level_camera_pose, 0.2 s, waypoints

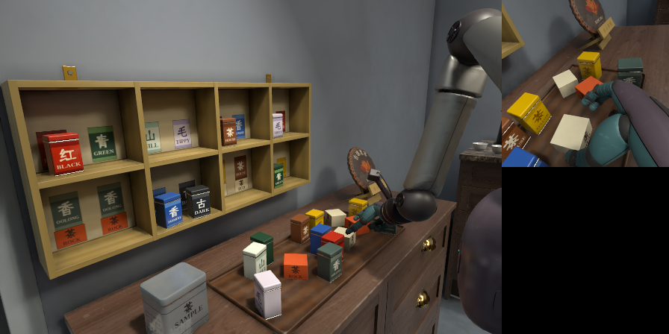R 286 367 800, -59 68 43, 59 0 81, 70, tips 15 4 124, 24 89 126, 6 89 125, -10 40 66, -21 39 60. Base. Camera 1241, -1 22 97, 100 4 0
R572592450441568543559500581070t500500500i500500500m500500500r500500500l500500500 B500500500

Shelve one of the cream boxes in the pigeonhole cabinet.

R569596452441568543559500581070r500500499
